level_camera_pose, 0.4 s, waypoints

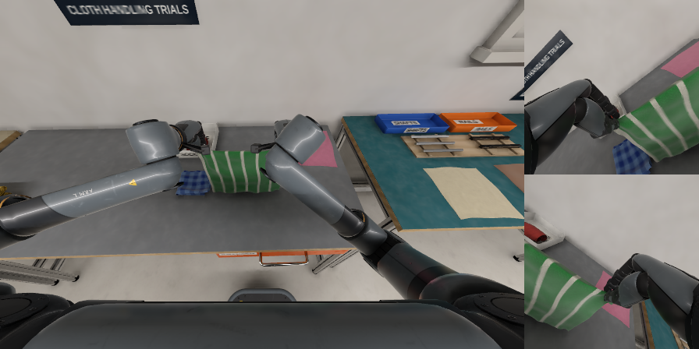R 57 383 409, 0 97 25, -1 -25 97, 0, tips 17 40 124, 24 53 126, 6 54 125, -13 48 120. L -194 384 410, -1 96 27, 1 27 -96, 0, tips 16 -37 123, 24 -51 125, 6 -52 124, -13 -48 121. Base. Head 0 52. Camera 1460, 0 79 61, 100 0 0
R514596352500597525499475597000t500500500i500500500m500500500r500500500 L452596352499596527501527404000t500500500i500500500m500500500r500500500 B500500500 E500500

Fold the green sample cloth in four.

R515601344501598519499481598000t502521492i499487495m500493496 L452602345499598521501521402000t503481493i499512495m500504497
